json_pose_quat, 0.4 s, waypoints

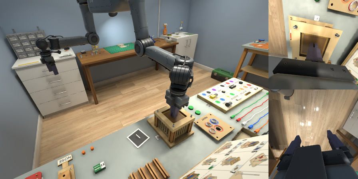R 392 -314 173, 0 0 -100, 0 -100 0, 94. L 209 606 119, 1 0 -100, 35 94 0, 3. Base. Camera 664 773 565, -62 -57 -54, -65 76 -5
{"right": {"position": [0.392, -0.314, 0.173], "rotation": [0.000, 1.000, 0.000, 0.000], "gripper": 0.094}, "left": {"position": [0.209, 0.606, 0.119], "rotation": [0.003, 0.177, 0.984, -0.001], "gripper": 0.003}, "base": [0.000, 0.000, 0.000]}

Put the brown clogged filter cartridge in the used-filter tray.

{"right": {"position": [0.393, -0.314, 0.174]}, "left": {"position": [0.209, 0.606, 0.160], "gripper": 0.000}}
